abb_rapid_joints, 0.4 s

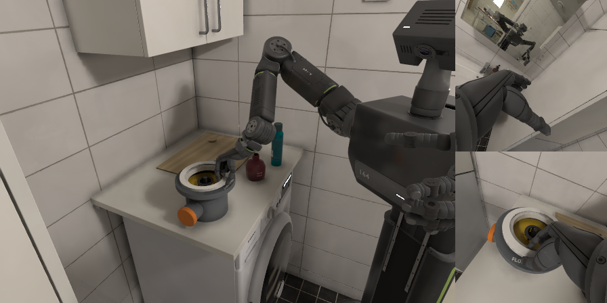R joints -27 127 11 138 -127 61 -29, 445 -304 1038, 29 24 -93, 52 -85 -6, 10, tips 13 24 104, 13 55 106, 6 38 53, -8 36 47, -18 35 43. L joints 10 107 31 137 61 -58 159, 455 251 1392, 78 -62 -12, -61 -79 9, 81, tips 13 10 103, 18 -89 104, 3 -89 105, -11 -90 102, -24 -88 86. Torso joints 761. Base. Camera 704 413 1538, -32 -83 -46, -93 38 -3
T_ROB_R: MoveAbsJ [-27.3,127.3,11.1,137.8,-126.7,60.7,-29.3], vmax, fine, tool0;
T_ROB_R: g_MoveTo 9.9;
T_ROB_R: Set_thumb [13.0,23.7,103.8];
T_ROB_R: Set_index [13.3,54.5,105.5];
T_ROB_R: Set_middle [5.6,37.9,53.1];
T_ROB_R: Set_ring [-8.2,35.9,47.0];
T_ROB_R: Set_little [-18.3,34.8,42.5];
T_ROB_L: MoveAbsJ [10.1,106.9,30.5,136.9,61.0,-57.7,158.7], vmax, fine, tool0;
T_ROB_L: g_MoveTo 80.6;
T_ROB_L: Set_thumb [12.6,10.3,103.3];
T_ROB_L: Set_index [17.8,-89.0,104.3];
T_ROB_L: Set_middle [3.3,-89.5,105.3];
T_ROB_L: Set_ring [-10.6,-90.1,102.1];
T_ROB_L: Set_little [-23.6,-87.9,85.7];
Set_torso [761.4];
Set_base [0.0,0.0,0.0];

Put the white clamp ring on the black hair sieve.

T_ROB_R: MoveAbsJ [-24.2,127.5,10.5,137.3,-123.7,60.2,-31.9], vmax, fine, tool0;
T_ROB_R: g_MoveTo 14.1;
T_ROB_R: Set_thumb [12.8,21.1,103.9];
T_ROB_R: Set_index [13.7,57.5,105.8];
T_ROB_R: Set_ring [-8.3,36.1,46.8];
T_ROB_R: Set_little [-17.8,34.1,43.2];
